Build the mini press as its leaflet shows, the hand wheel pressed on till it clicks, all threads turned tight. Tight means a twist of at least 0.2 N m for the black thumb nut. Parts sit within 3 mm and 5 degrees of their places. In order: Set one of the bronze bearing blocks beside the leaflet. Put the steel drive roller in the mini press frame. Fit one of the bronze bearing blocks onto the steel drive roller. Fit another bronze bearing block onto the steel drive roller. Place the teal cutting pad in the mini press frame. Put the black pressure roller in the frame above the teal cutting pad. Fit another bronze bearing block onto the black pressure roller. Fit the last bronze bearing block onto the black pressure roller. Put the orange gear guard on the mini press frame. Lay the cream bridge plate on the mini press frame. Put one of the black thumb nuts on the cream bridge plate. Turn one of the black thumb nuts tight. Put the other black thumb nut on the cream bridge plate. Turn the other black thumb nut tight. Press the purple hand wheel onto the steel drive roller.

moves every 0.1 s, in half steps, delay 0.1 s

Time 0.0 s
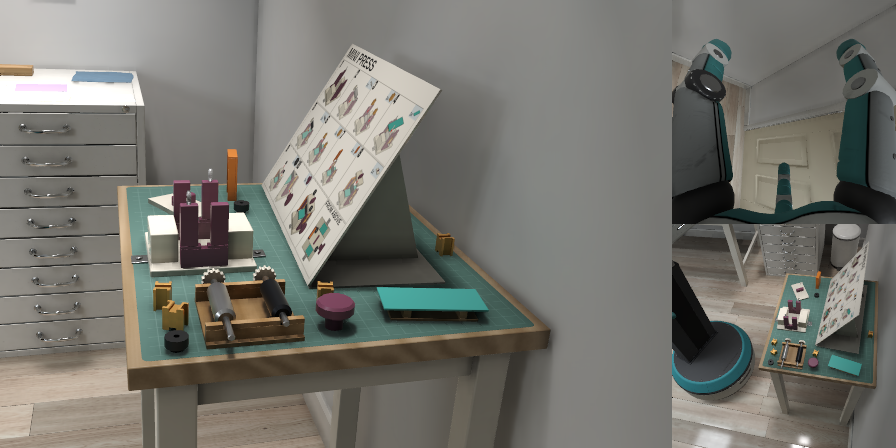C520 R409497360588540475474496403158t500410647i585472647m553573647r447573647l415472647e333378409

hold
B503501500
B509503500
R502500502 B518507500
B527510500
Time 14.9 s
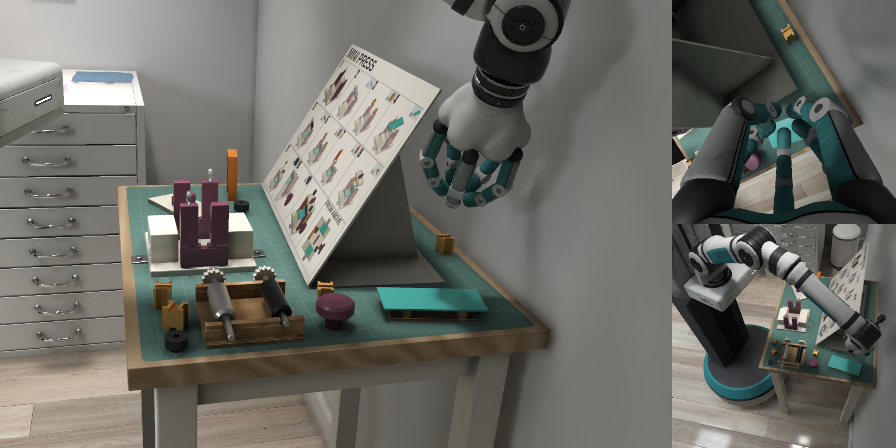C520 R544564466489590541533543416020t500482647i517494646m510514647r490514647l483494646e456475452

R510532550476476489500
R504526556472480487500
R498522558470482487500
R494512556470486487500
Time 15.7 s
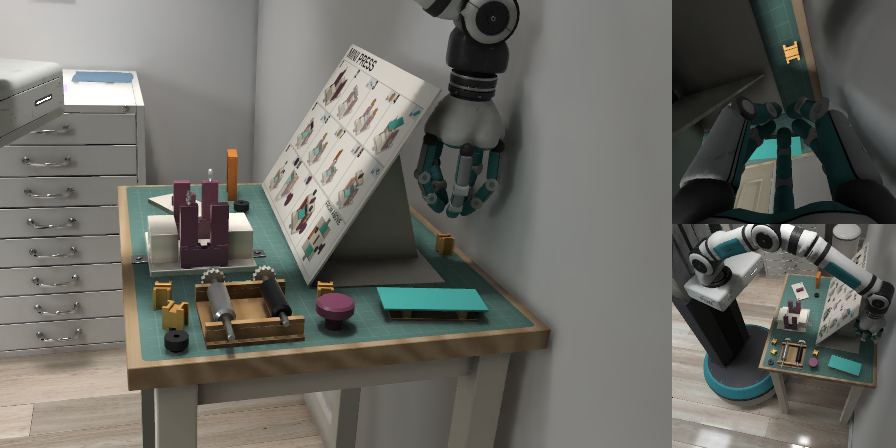C520 R545573487499600503558503419020t500482647i517494646m510514647r490514647l483494646e453470472

hold
hold
R493494516500500498500
R491490536500500496500
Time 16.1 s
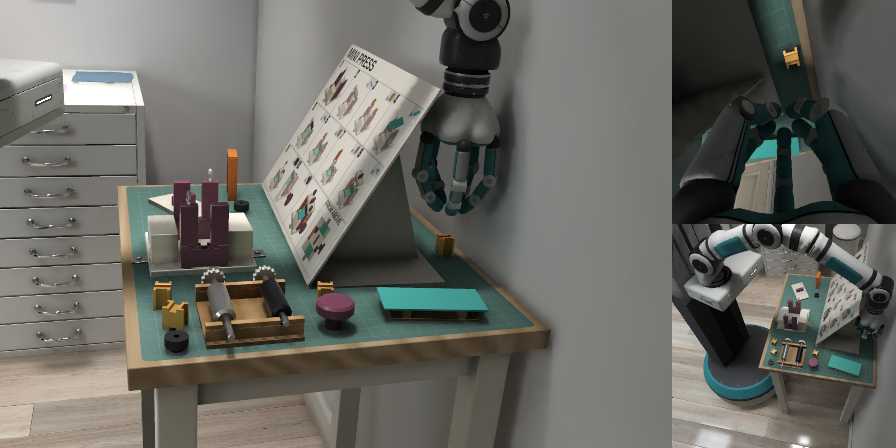C520 R545573488500600501558500419020t500482647i517494646m510514647r490514647l483494646e452469474

R488490546
R486496546
R487502538500500500500
R487504530498500500500
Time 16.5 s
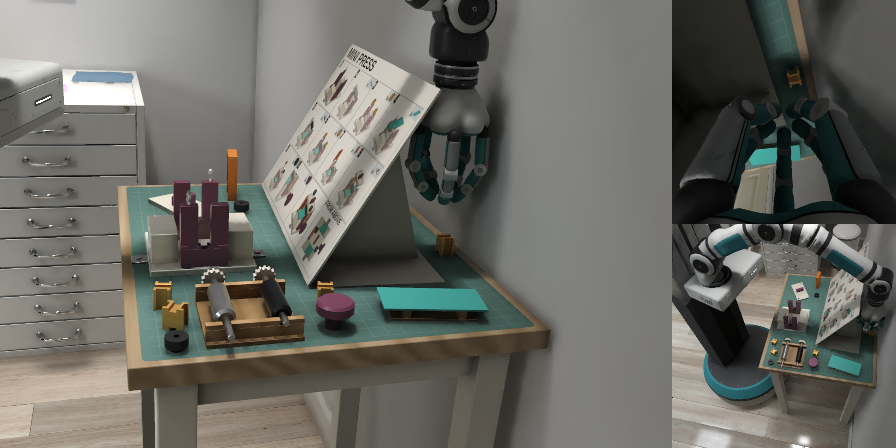C520 R543573498502600500559499419020t500482647i517494646m510514647r490514647l483494646e450468478

R489502516
hold
hold
hold
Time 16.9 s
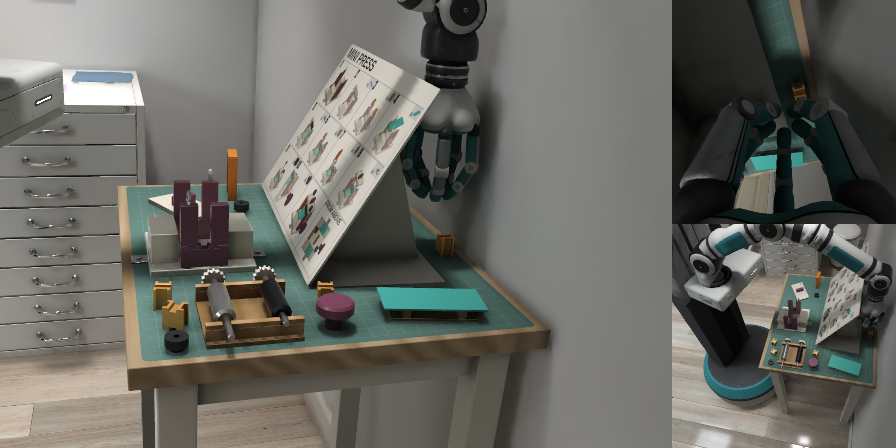C520 R541573501502600499559498419020t500482647i517494646m510514647r490514647l483494646e450468479

hold
R498504498498500500500t500499500i502500500m501502500r499501500l499500500
R498512498t500495500i505498500m503505500r497504500l495498500
R498520498498500502500t500492500i508497500m505507500r495507500l492497500
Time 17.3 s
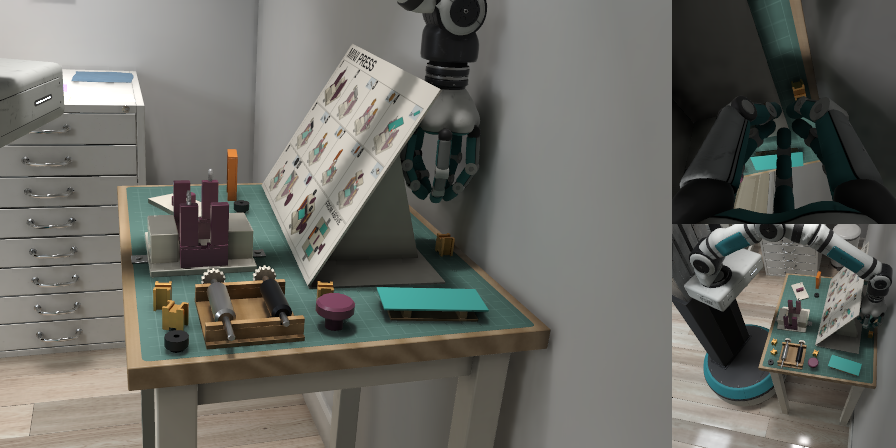C520 R541575501502600498559498419023t500480647i519494646m511516647r489515647l482494646e450469479

R498524496498500502500t500489500i510497500m507509500r493509500l490497500
R498524496498500502500t500489500i511497500m507509500r493510500l489496500
R498522496498502502500t500491500i510497500m506508500r494508500l490497500
R498520496498502502500
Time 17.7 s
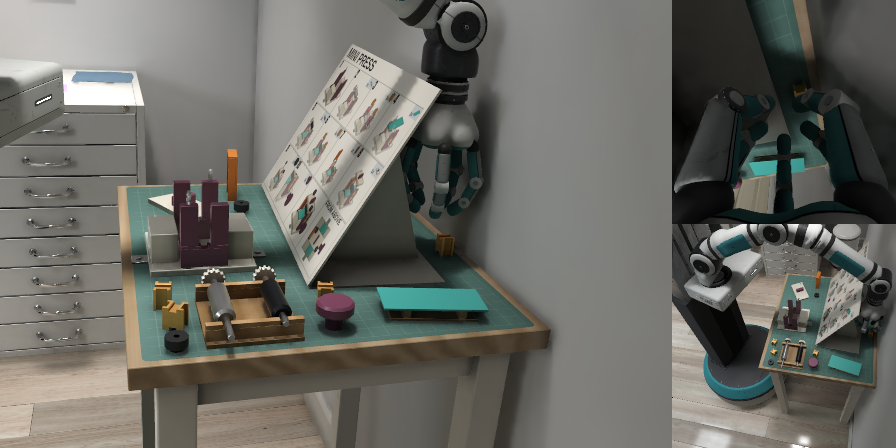C520 R541580501500600497558497419047t500468647i530491646m518525647r481525647l470490646e452472480

R498518496498500502500
R498518498
R498520498
R498518498
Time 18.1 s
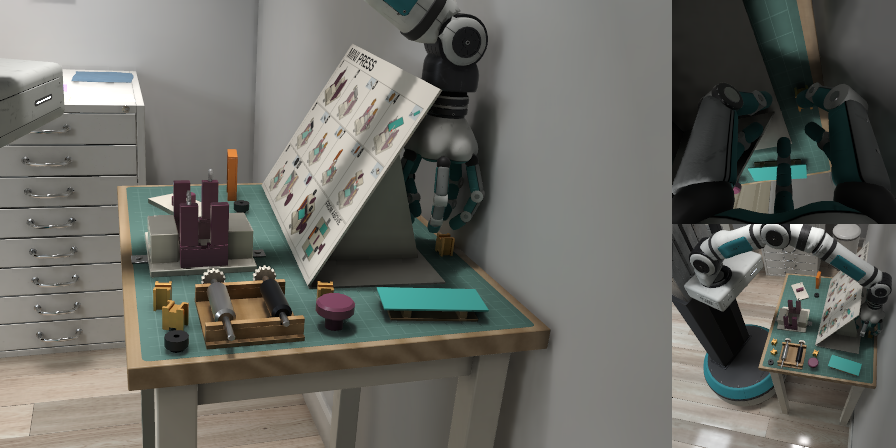C520 R542585500499600496558497419053t500465647i534489646m520528647r480528647l467489646e454476481

R498516498
R498514498
R498514498
R498514498
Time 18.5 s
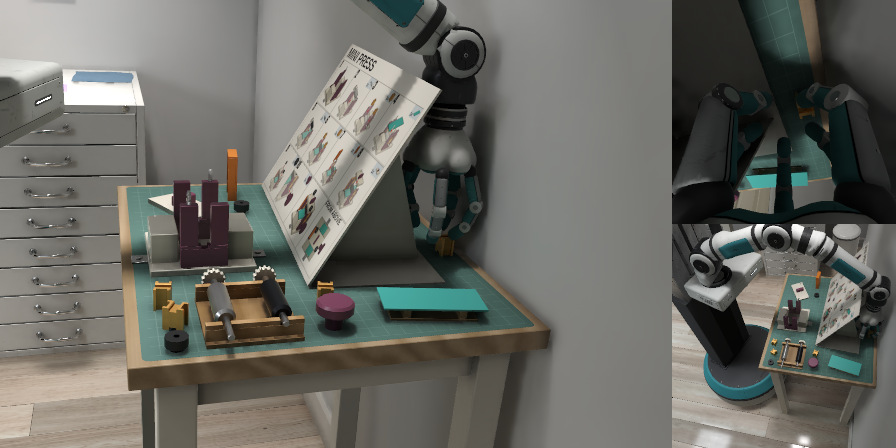C520 R542589500499600496558497419053t500465647i534489646m520528647r480528647l467489646e455478481

R498512498
R498510498
R498510498
R498508500
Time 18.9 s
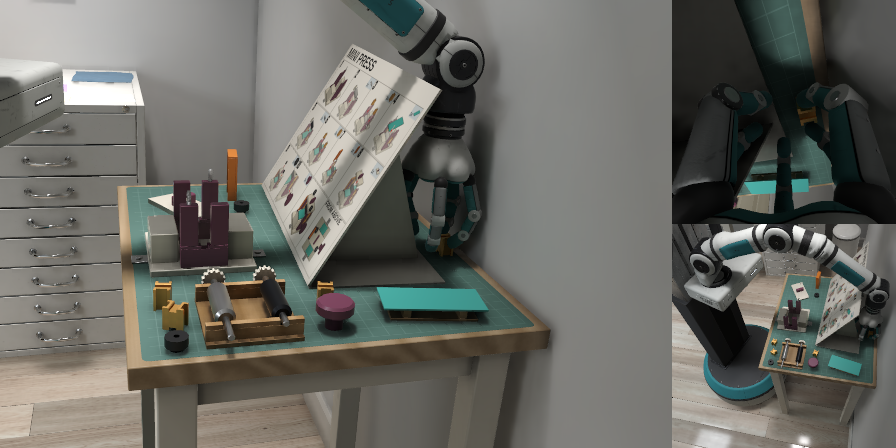C520 R541592500499600496558497419053t500465647i534489646m520528647r480528647l467489646e455479481

R498504500
R498500498
hold
R498498498
hold
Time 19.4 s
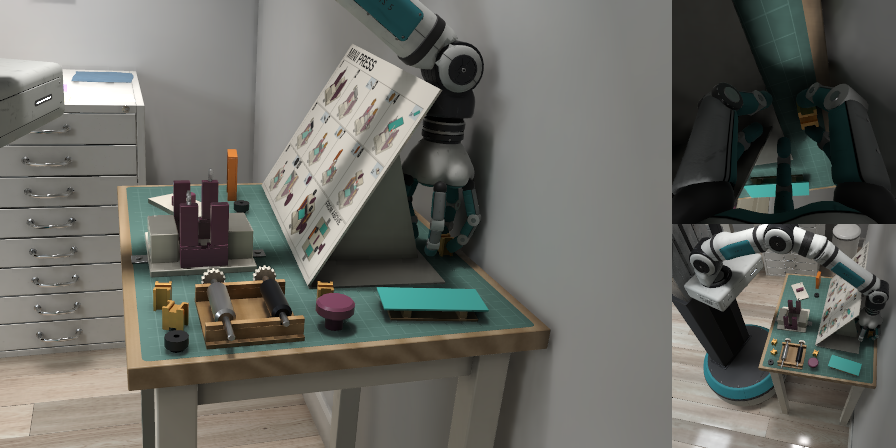C520 R541593500499600496558497419053t500466647i534489646m520528647r480528647l467489646e456480481

Rt500502500i499500500m499498500r501499500l501500500
R500498500t500505500i496501500m497496500r503496500l504501500
R504498500t500505500m497496500
Rt500505500i496501500m497496500r503496500l504502500
R500498498t500505500i496501500m497496500r503496500l504502500
R500498498t500505500i496501500m497496500r503496500l504502500
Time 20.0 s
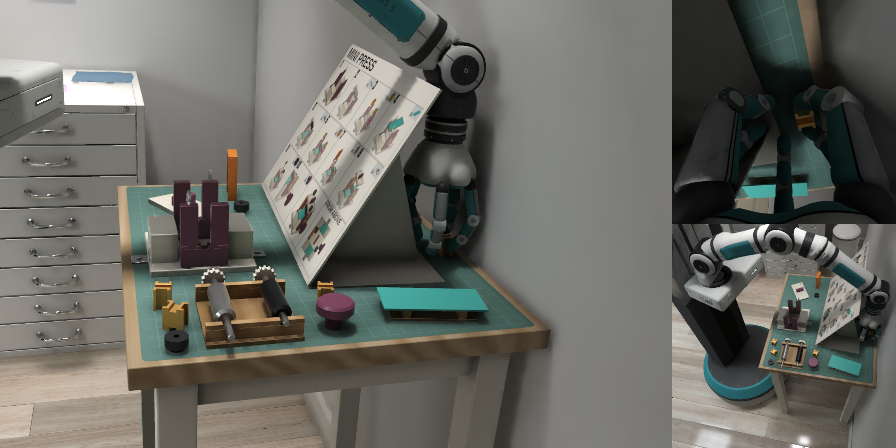C520 R542593501499600496558497419041t500472647i529490646m517523647r483523647l471491646e456481481

Rt500505500i496501500m497496500r503496500l504501500
Rt500505500i495502500m497496500r503496500l505501500
Rt500505500i500501500m497495500r503496500l505501500
Rt500505500m500499500r503496500l505501500
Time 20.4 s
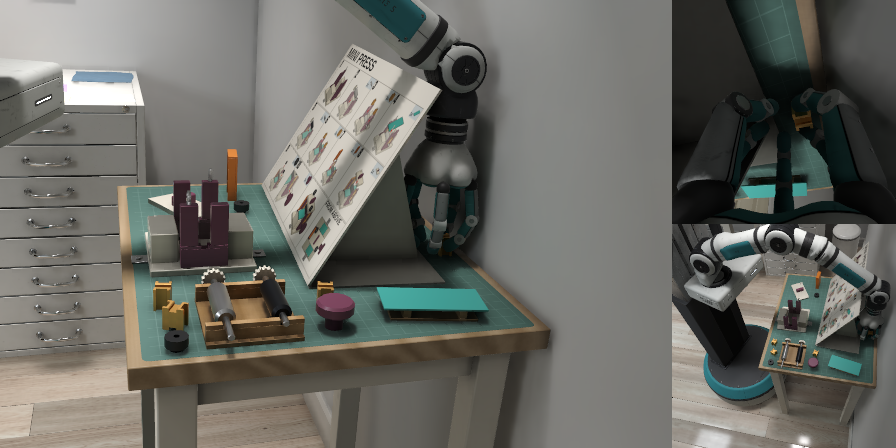C520 R543593501499600496558497419031t500478647i526491647m514520647r486519647l476492647e456481481

Rt500505500m501500499r503495500l505502500
Rt500505500r503495500l505502500
Rt500505500r503495500l505502500
Rt500505500r504495500l505502500
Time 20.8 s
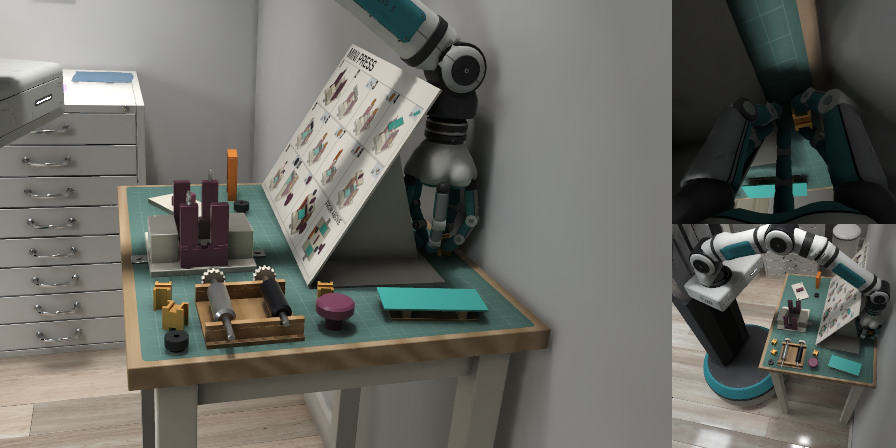C520 R543593501499600496558497419023t500484647i527491647m514521647r490514647l482494647e456481481

Rt500505500r504495500l505502500
Rt500506500r504495499l505502500
Rt500506500r504495499l505502500
Rt500506500r504495500l506502500
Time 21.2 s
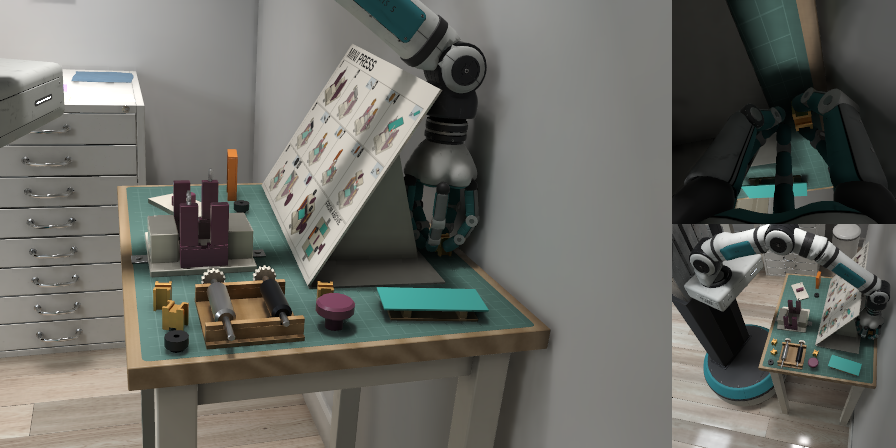C520 R543593501499600496558497419014t500491647i527491647m514521647r494509647l486496647e456481481

Rt500505499r504495502l506502499
Rt500504499r503494501l507502499
Rl509502501
Rt500504498i496501499m499497499r503494496l509502498
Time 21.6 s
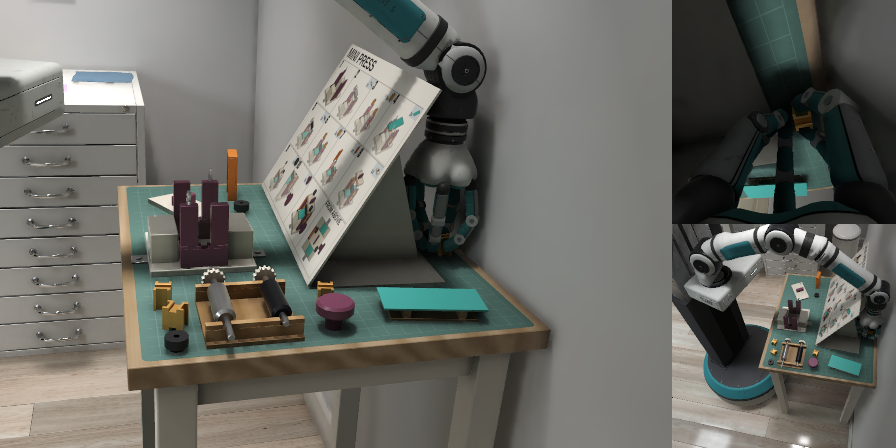C520 R543593501499600496558497419011t500493648i527491647m514521647r497507650l488497650e456481481

Rt500506497i495502498m498495498r503493495l508502494
R498494500t500506497i494502498m497495498r503493496l509502492
R498482500500500498500r502492497
R496468500
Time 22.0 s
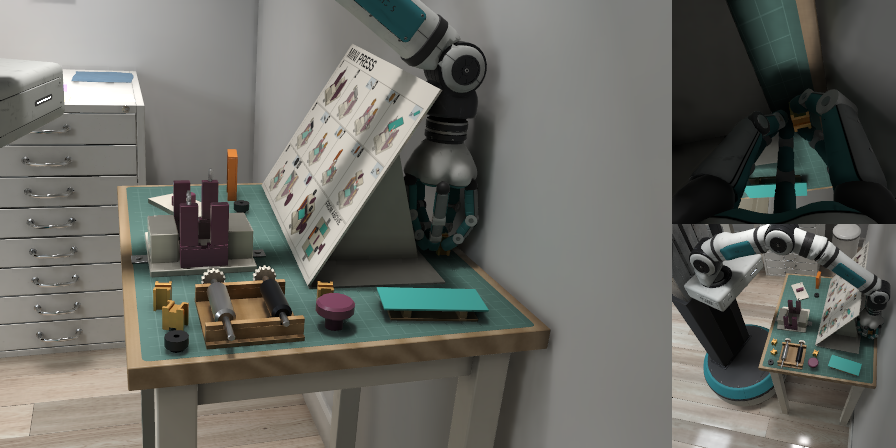C520 R543592501499600496558497419007t500495647i524490646m512519646r499507649l489499649e456480481

R494460502502500498500r502492497l508501495
R492460502502498498500
R494456500
R496456500502500500500
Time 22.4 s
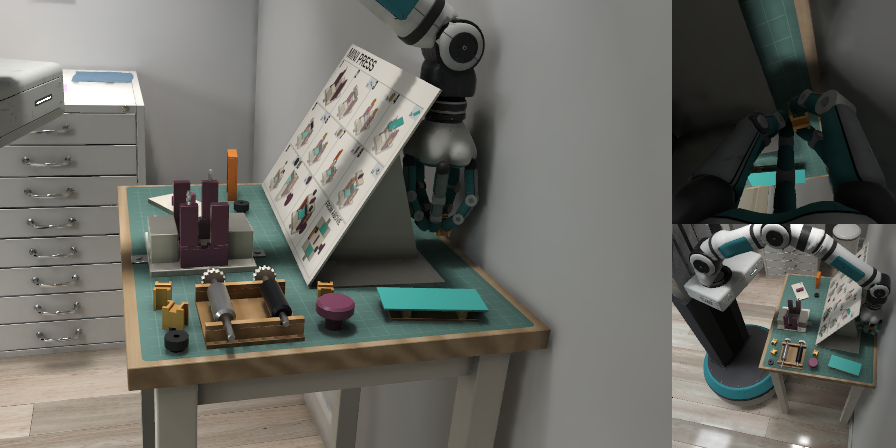C520 R542583501501600496559497419007t500494647i523490646m512519646r499506650l488499648e453474481

R496456500t500504497r502493497
R496458498502500502500
R498458494504500504500l508501496
R500460488t500504498
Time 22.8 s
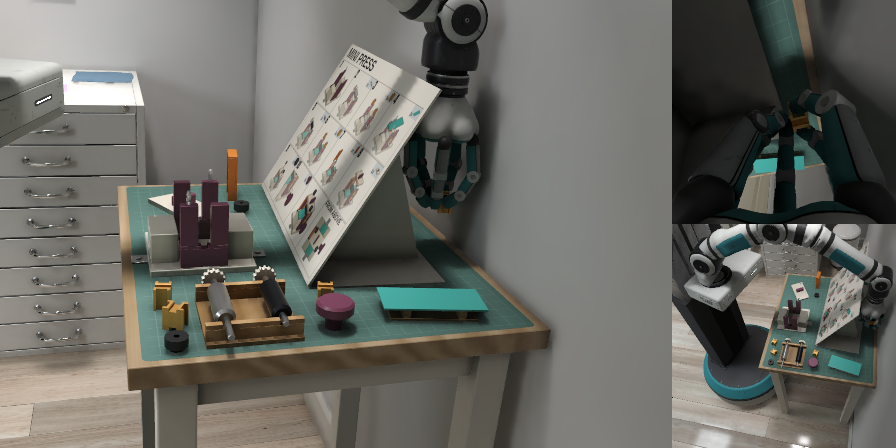C520 R541575501499600498559499419007t500494647i523490646m512519646r499506650l488499648e451470480

R503470478502500502500
R505484468t500504498r502494497
R509494462l507501496
R509498460
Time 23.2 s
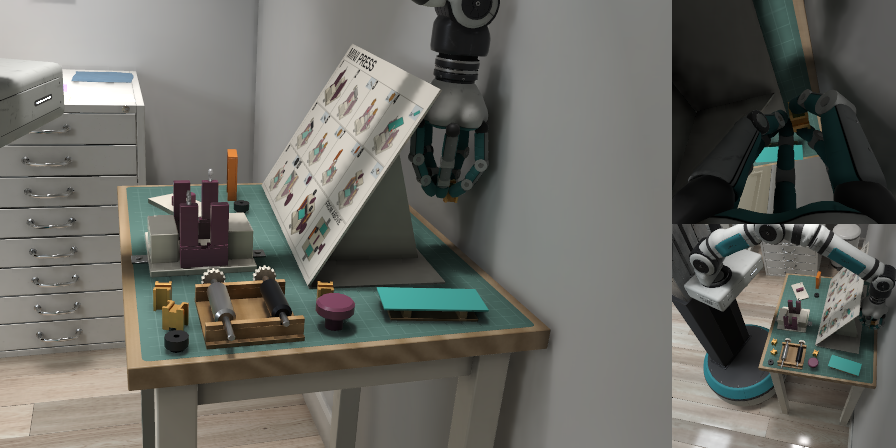C520 R543571495498600499559500419007t500494647i523490646m512519646r499506650l488498648e451469476

R509500460500500498500t500503498
R507502458502500498500
R502506450512504506500
R494512440521508517500
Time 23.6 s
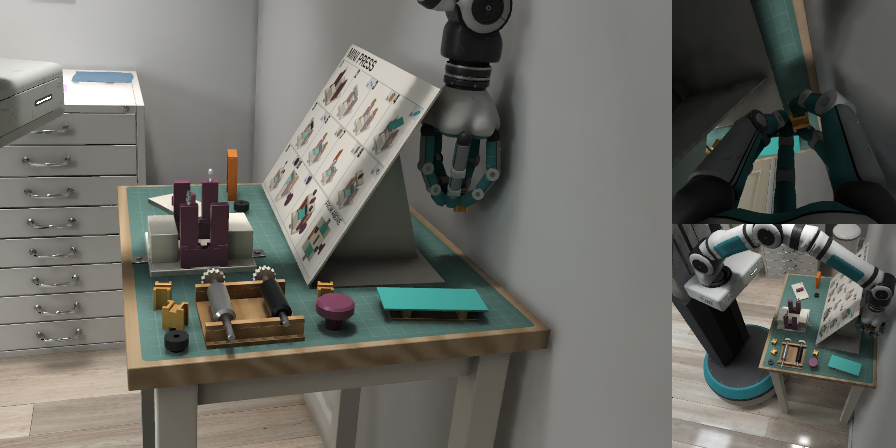C520 R545572486497600503558504419007t500494647i523490646m512519646r499506649l488498648e453471472

R489514426529512523500t500503498r501495497
R483514419533514523500
R471506417533516519500
R457498418531518515500t500503498
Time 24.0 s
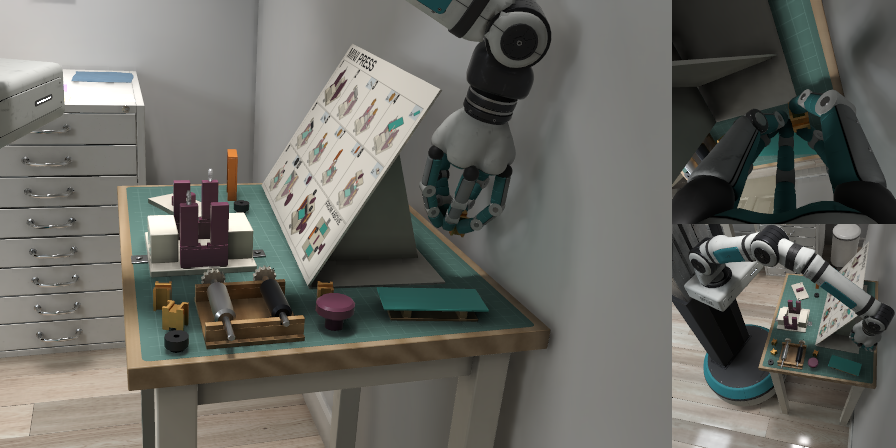C520 R541575470482595526546532417007t500494646i523490646m512519646r499506649l488498648e457478458

R445488426528518509500
R434486436524516507500
R426480449516514503500
R421478461510510500500
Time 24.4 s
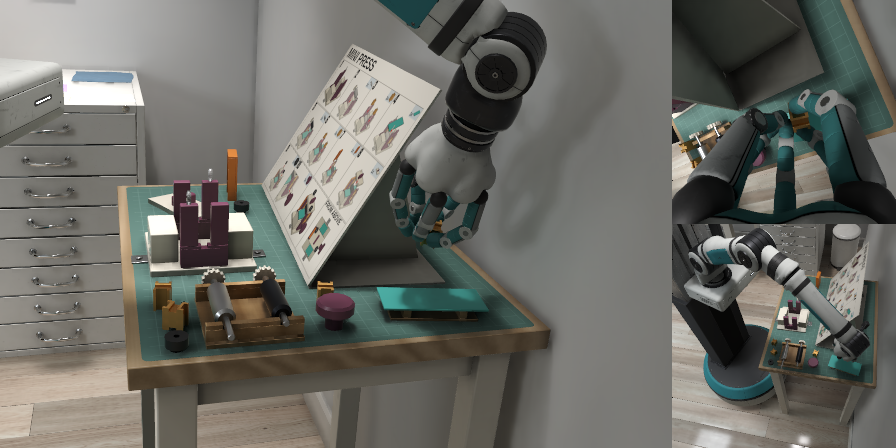C520 R528572457482588544534548419007t500494646i523490646m511519646r499506649l488498648e451469446

R415474479502506498500
R412476495496502498500l506502496
R413478513490500496500
R419482531486496496500
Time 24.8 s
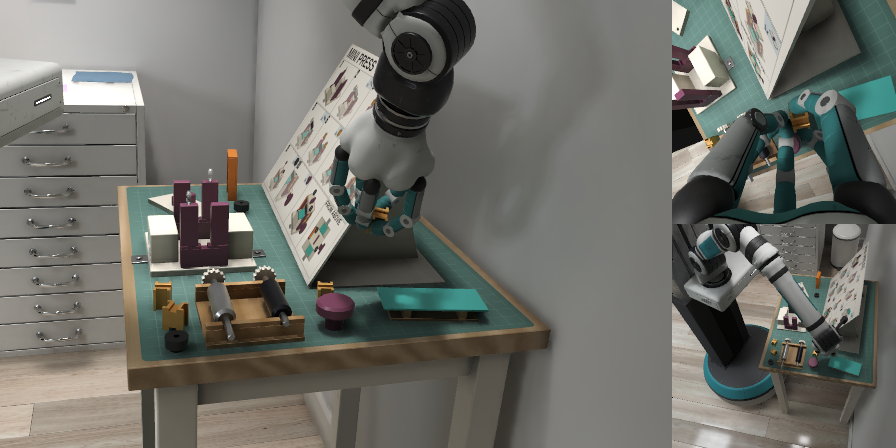C520 R510568455485589544533546417007t500494646i523490646m511519646r499506649l488499648e438452446

R428488551484494495500
R438496564482494495500r501495498
R445502572482492497500
R453506576482492497500t500502498
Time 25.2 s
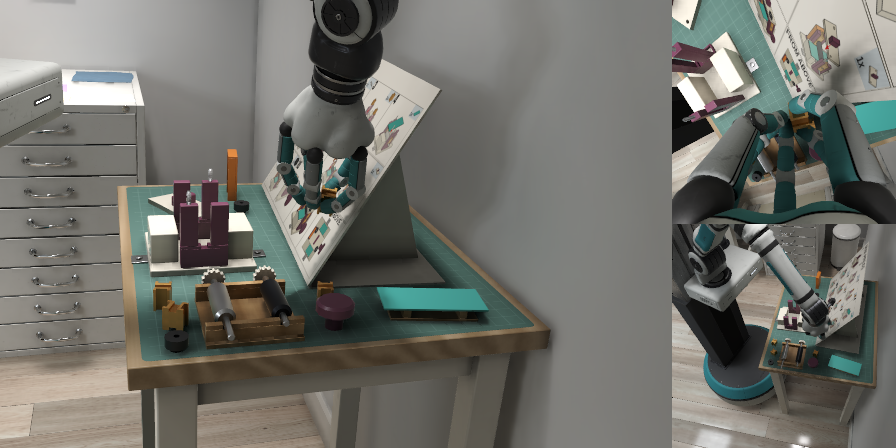C520 R496567467487594531538534414007t500494646i523490646m511519646r499506649l488499648e427441456

R459510581482492497500
R461512583482492497500
R463514581484492497500
R463516581484492497500
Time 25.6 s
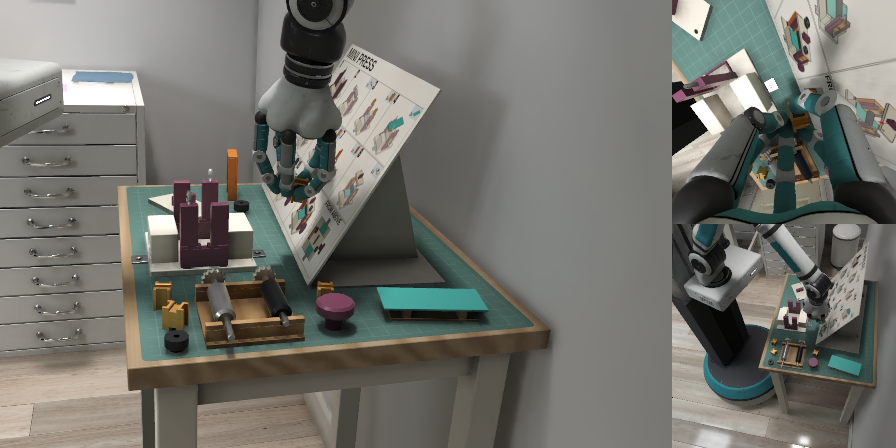C520 R487570485488598517544521413007t500493645i523490646m511519646r499506649l488499647e422438466

R463520579484492495500
R461524577486492496500
R459528575486490494500
R457532573488490494500
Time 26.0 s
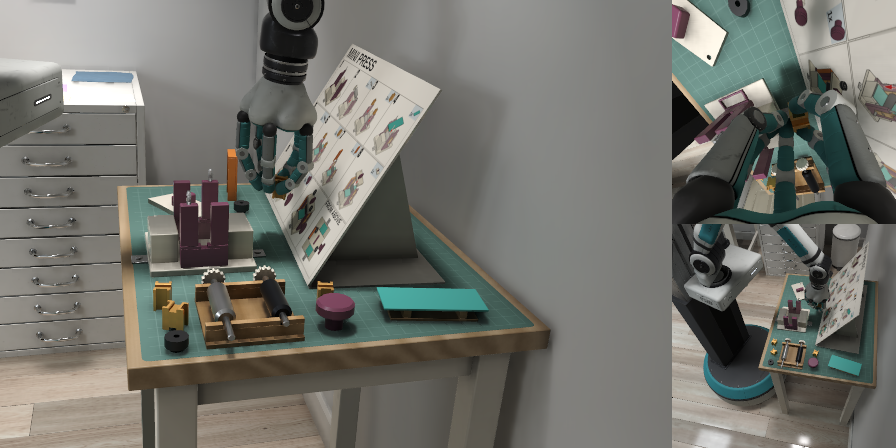C520 R479576502491599505551509414007t500493645i523490646m511519646r499506649l488499647e420438476

R456534568490490492500
R456536560490490490500
R460536549492492490500
R471536535494494494500
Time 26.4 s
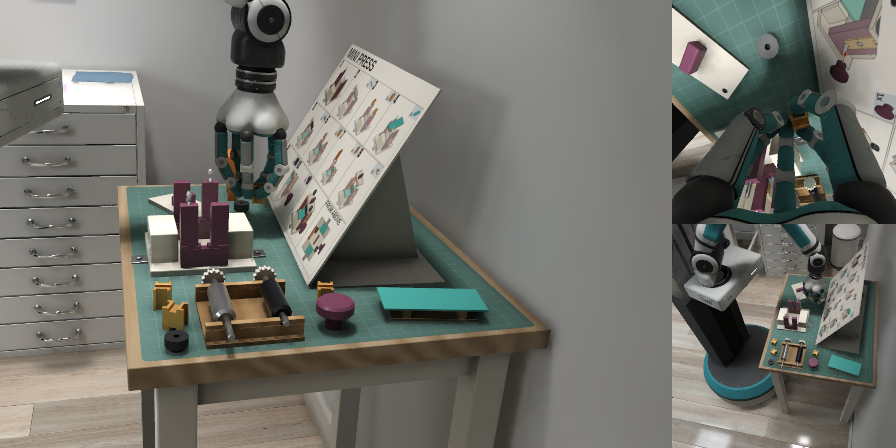C520 R470584515498600496557498418007t500493645i523490646m511519646r499506649l488499647e419440486

R483534517
R494528504
R498516498
hold
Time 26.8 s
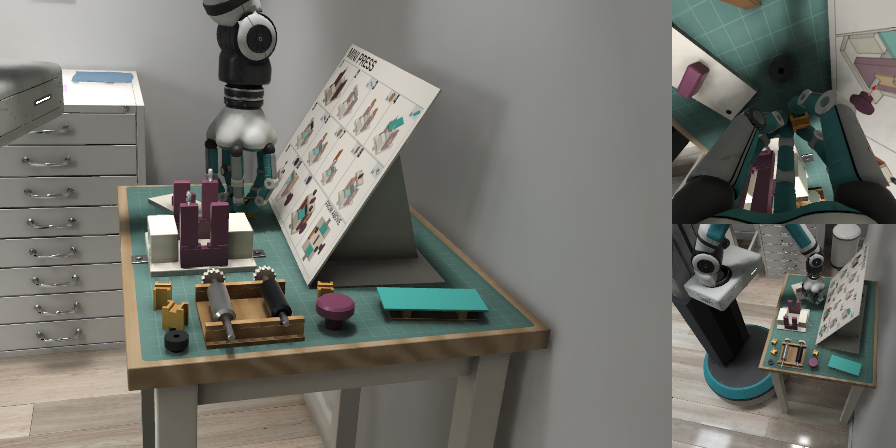C520 R468591517499600495558497418007t500493645i523490646m511519646r499506649l488499647e421443490

hold
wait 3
R500496498
hold
hold
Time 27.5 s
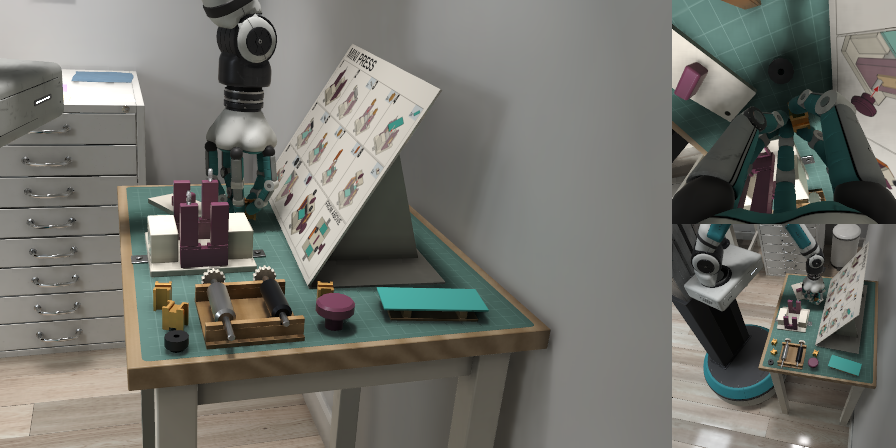C520 R468591517499600495558497418007t500493645i523490646m511519646r499506649l488499647e421443490

hold
Rt500503499
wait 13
R502502500
R504506500500500502500
R502508498
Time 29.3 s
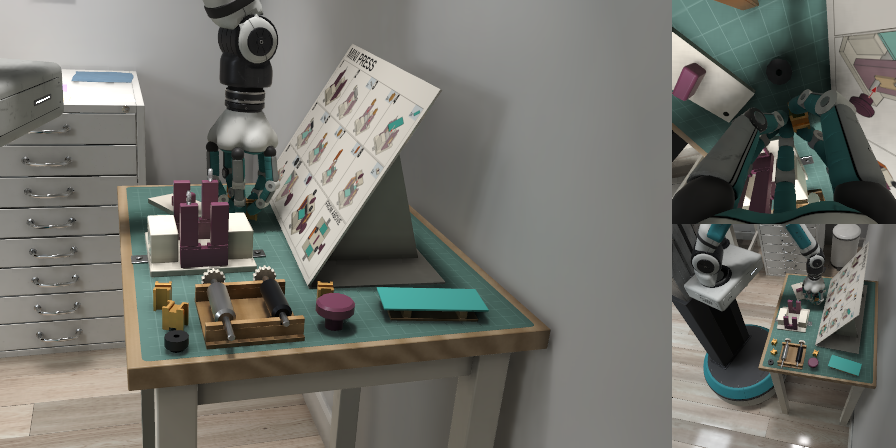C520 R469591517498600495558497418007t500494646i523490646m511519646r499506649l488499647e422444490

R498506498
R498504498
hold
hold
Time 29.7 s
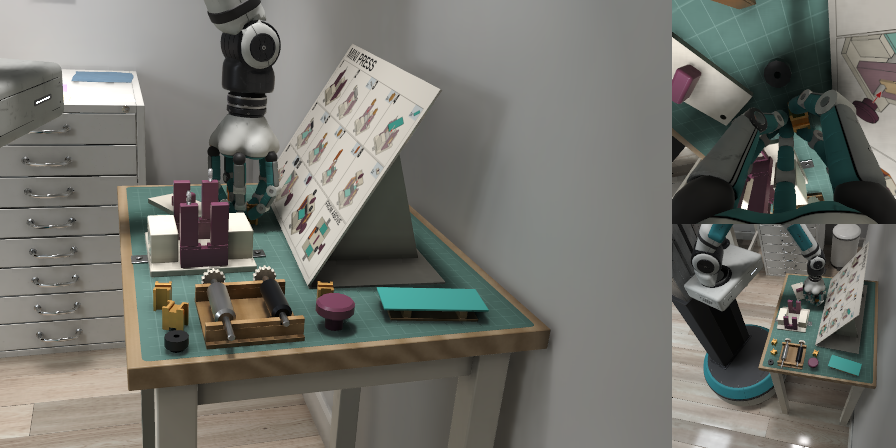C520 R469593517498600495558497418007t500494646i523490646m511519646r499506649l488499647e423445490

R498498500
hold
hold
hold
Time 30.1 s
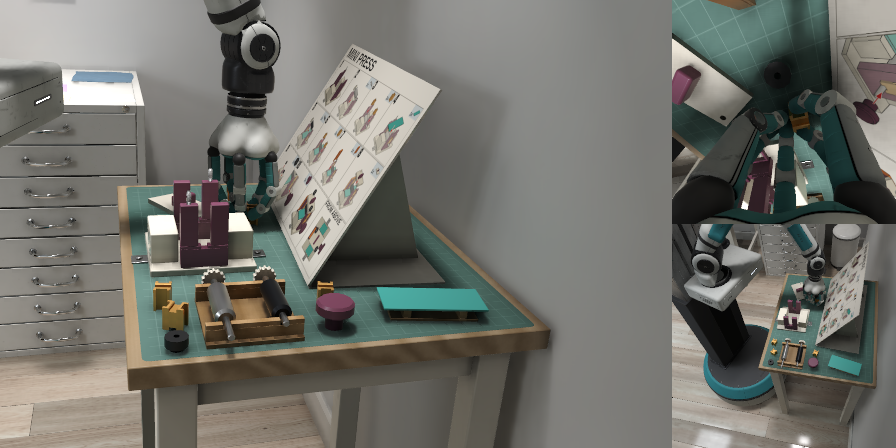C520 R469593517498600495558497418007t500494646i523490646m511519646r499506649l488499647e423445491

hold
Rt500498500i499502500m501498500r499499499l503500498
Rt500485501i504501500m505503500r490510501l491496500
Rt500472502i509499501m508508501r482522500l480493500
Rt500474500i509499501m508508501r481525499l478492500
Rt500482499i509498501m507508501r486519498l483494500
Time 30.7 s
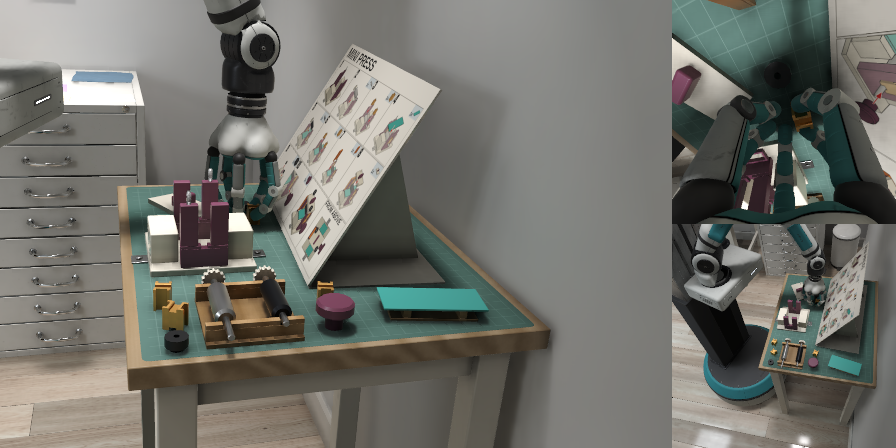C520 R469593517498600495558497418041t500470647i530490647m518525646r486521649l474493647e423445491

Rt500493499i504499500m503504500r493509498
Rr497503499l497498500
Rr499500500
Rt500501500
R496498498l501500500
R494498496r500499500
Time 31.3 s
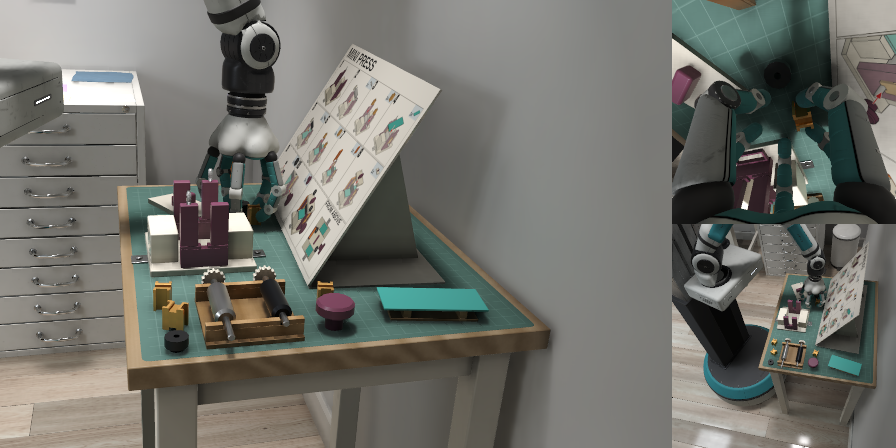C520 R469593517498600495558497418056t500464646i534489647m521529646r479530647l466490647e423445491

R494498496
R494498498t500501500
R494498498
R494498498
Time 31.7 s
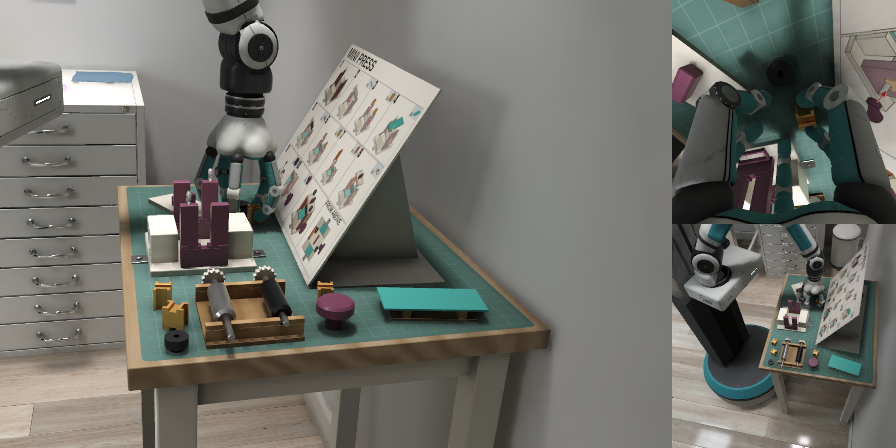C520 R468593517498600495558497418055t500465646i534489647m521529646r479529647l466490647e423444490

R494498498
R496498498
hold
hold
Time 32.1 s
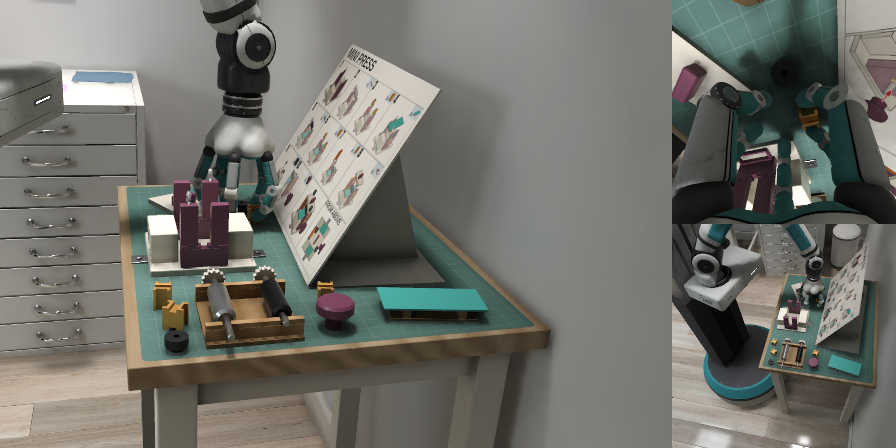C520 R467593517498600495558497418055t500465646i534489647m521529646r479529647l466490647e423444490

R498482498
R498464498
R498450498
R498442498
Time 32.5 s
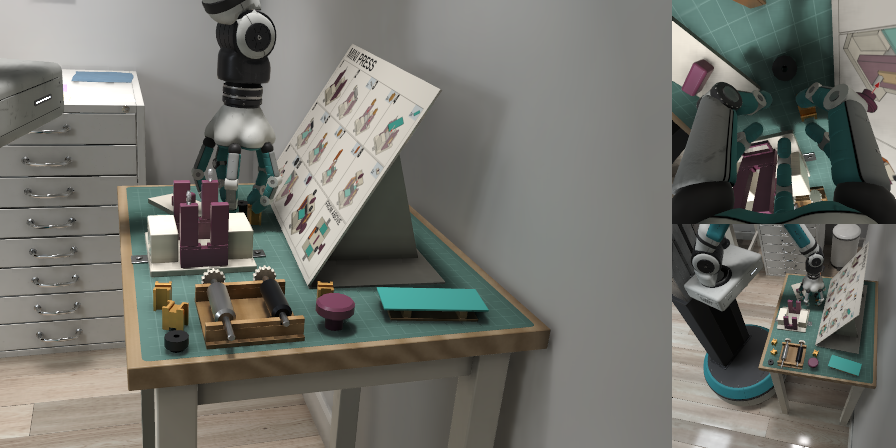C520 R467587517498600495558497418055t500465646i534489647m521529646r479529647l466490647e419441488

R498436498
R498436498
R498444498
R498454498
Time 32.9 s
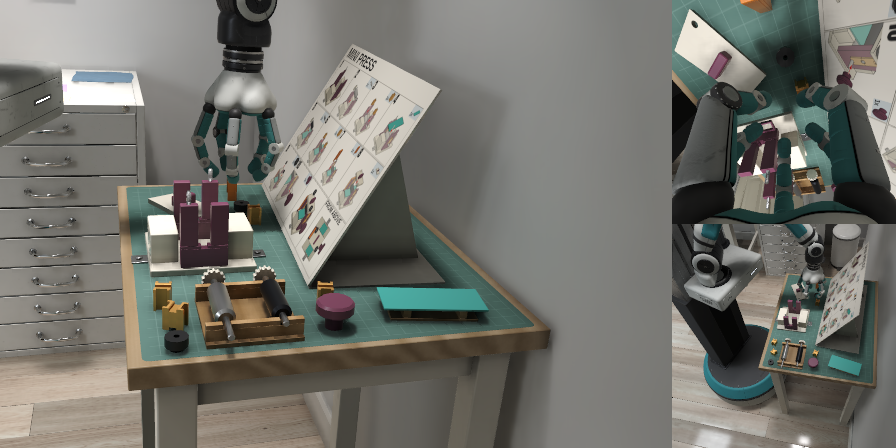C520 R467574517498600495558497418055t500465646i534489647m521529646r479529647l467490647e411435483

R500472498
hold
hold
hold
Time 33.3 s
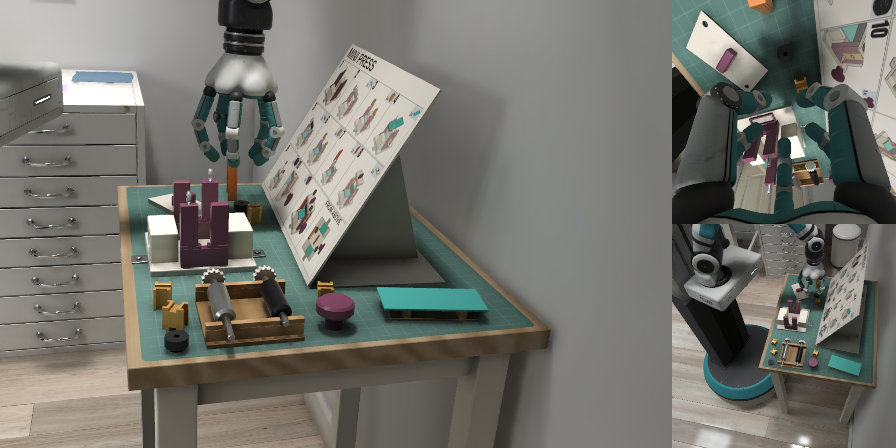C520 R467570517498600495558497418055t500465646i534489647m521529646r479529647l467490647e409434482

Rl500499500
Rt500492503i511497503m505506503r495506502l488496503
Rt500475505i537488504m515520505r485520504l467489504
Rt500457503i560481495m525535503r475534502l444482496
Rt500458499i565479482m527537498r473537498l440480486
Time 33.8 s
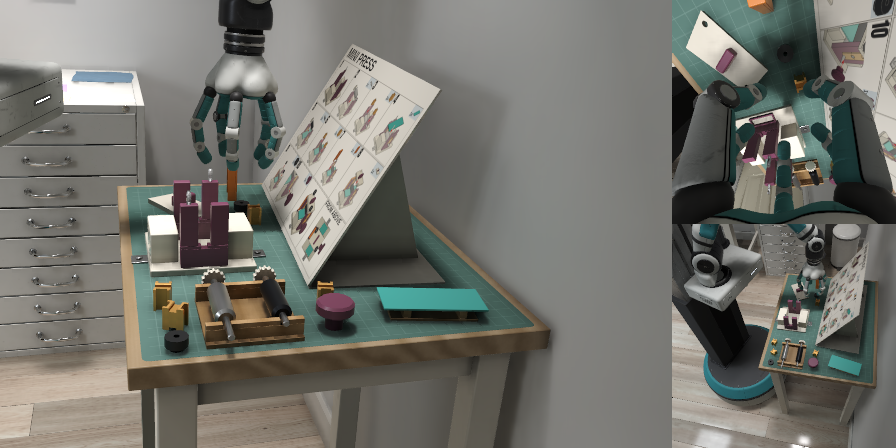C520 R467570517498600495558497418099t500442652i565479652m533546652r467546651l438480652e409434482

Rt500469495i547485479m520527495r480527495l457486484
Rt500484496
Rr496505498l488496491
Rt500497499i504499496m501502499l490497491
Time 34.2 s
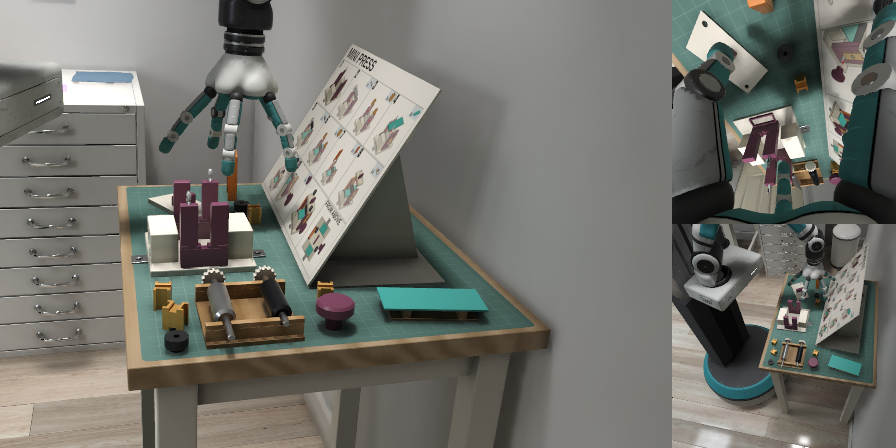C520 R467570517498600495558497418158t500410647i610464632m553572647r447572647l395466636e409434482

Ri503499497
R498496498500502500500t500505500m499499500r501499500
R498492494500504500500t500509500m497496500r503496500
R500486490500506500500t500511500m495493500r505493500
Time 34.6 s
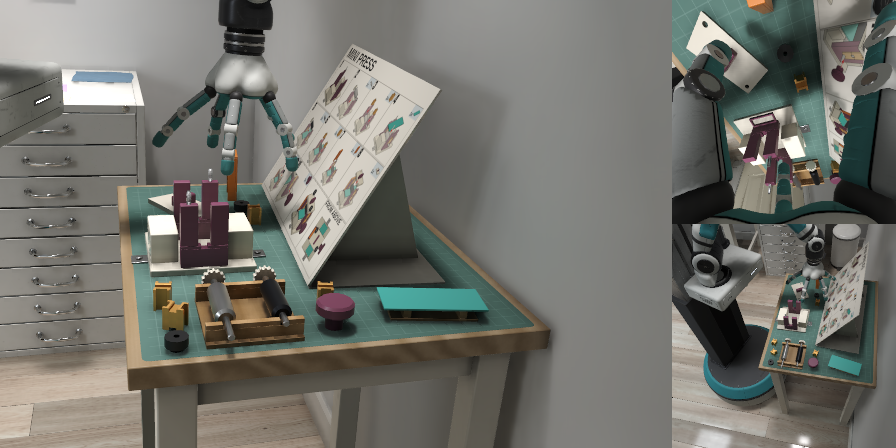C520 R467570516498600495557497418158t500415647i611464631m552571647r448571647l388464629e409434481

R503484482500510500500t500510500m494492500r506492500
R503482476500512498500t500508500m494491500r506491500
R503484470500516498500t500506500m494492500r506491500
R503484464500518498500t500504499m494492499r506491499
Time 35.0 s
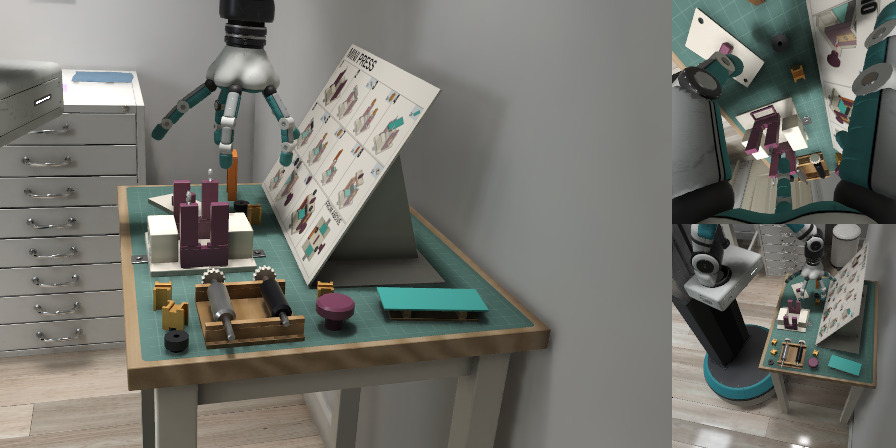C520 R469566512498600495549497413133t500426647i611464631m544561647r456561647l388464629e407432478

R503484458500520498500t500504500m494492500r506492500
R504484454500522498500t500505500m494491500r507491500
R504488450500524498500t500507500m494491500r507491500
R504488448500526496500t500508500m493491500r507491500
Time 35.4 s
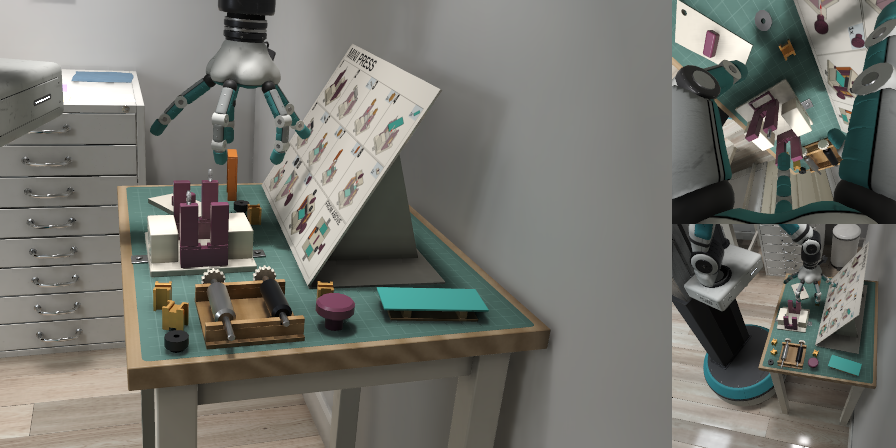C520 R470564502498600496534497406113t500432647i611464631m537551647r463550647l388464629e404431474

R504488446500526496500t500508500m493491500r507491500
R502490446500524498500t500508500m493491500r507491500
R504494446502524498500t500508500m493490500r507490500
R504494446502526498500t500508500m493490500r507490500
